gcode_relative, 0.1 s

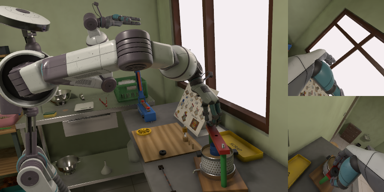R 735 -431 221, 1 0 -100, -14 -99 0, 43, tips 21 26 153, 34 89 154, 9 89 154. L 610 95 721, 71 -69 -17, -69 -72 3, 119, tips 21 14 152, 30 -130 154, 6 -130 154. Base. Camera 109 -1245 631, 35 90 -26, 92 -38 -11

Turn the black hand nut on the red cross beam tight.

T1 G91 G1 X-0.9 Y0.3 Z0.5 A-0.1 B0.5 C11.3 S42.7
